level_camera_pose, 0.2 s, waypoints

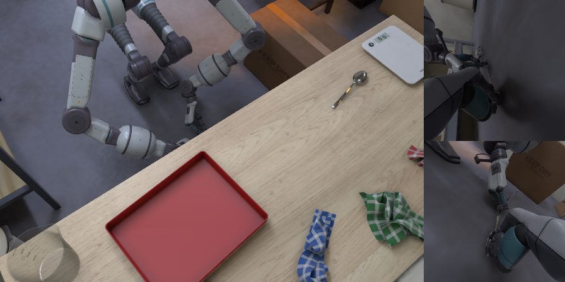R -152 1771 939, -2 100 -2, 64 2 77, 0, tips 30 55 100, 27 51 150, 8 54 93. L -52 1763 1096, 66 68 -32, 47 -4 88, 0, tips 16 -52 149, 35 -59 154, 5 -69 156. Base. Camera 1790, 0 87 50, 100 0 0
R462943485498600498564502577000t500500500i500500500m500500500 L487941524566568468547496588000t500500500i500500500m500500500 B500500500

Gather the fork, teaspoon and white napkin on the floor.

R461946484498600498564503577000i498505502 L488941525565569467548498588000t503482493i497512495m502513495
